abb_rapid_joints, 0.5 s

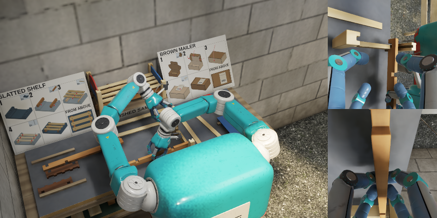R joints 87 21 -63 110 82 -81 -30, 327 84 83, 1 35 -94, -70 67 25, 14, tips 0 -14 122, 13 0 123, 0 13 122, -14 0 123. L joints 96 24 -65 59 -46 96 -65, 442 -28 178, -56 -43 -71, -35 -65 67, 54, tips 0 33 123, 33 0 123, 0 -34 123, -34 0 123. Torso joints 344. Base. Camera -669 468 1293, 69 -30 -66, -41 -91 -2
T_ROB_R: MoveAbsJ [87.0,20.9,-63.0,109.8,82.1,-80.9,-29.5], vmax, fine, tool0;
T_ROB_R: g_MoveTo 14.1;
T_ROB_R: Set_thumb [0.0,-14.2,121.6];
T_ROB_R: Set_index [12.8,0.0,122.7];
T_ROB_R: Set_middle [0.0,13.3,122.2];
T_ROB_R: Set_ring [-14.3,0.0,122.6];
T_ROB_L: MoveAbsJ [95.8,24.3,-64.7,58.6,-46.1,95.8,-65.2], vmax, fine, tool0;
T_ROB_L: g_MoveTo 53.8;
T_ROB_L: Set_thumb [0.0,33.5,122.9];
T_ROB_L: Set_index [33.3,0.0,122.8];
T_ROB_L: Set_middle [0.0,-33.7,122.8];
T_ROB_L: Set_ring [-33.8,0.0,123.1];
Set_torso [344.4];
Set_base [0.0,0.0,0.0];

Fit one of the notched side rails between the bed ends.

T_ROB_R: MoveAbsJ [86.9,20.2,-63.1,108.7,82.2,-80.6,-29.9], vmax, fine, tool0;
T_ROB_R: g_MoveTo 0.0;
T_ROB_R: Set_thumb [0.0,4.1,110.2];
T_ROB_R: Set_index [-14.3,1.0,104.6];
T_ROB_R: Set_middle [-1.0,-15.7,99.3];
T_ROB_R: Set_ring [15.7,1.0,100.6];
T_ROB_L: g_MoveTo 53.5;
T_ROB_L: Set_thumb [0.0,33.1,122.9];
T_ROB_L: Set_index [33.4,0.0,122.7];
T_ROB_L: Set_middle [0.0,-33.0,122.7];
T_ROB_L: Set_ring [-33.9,0.0,123.0];
Set_base [-0.1,0.0,0.0];
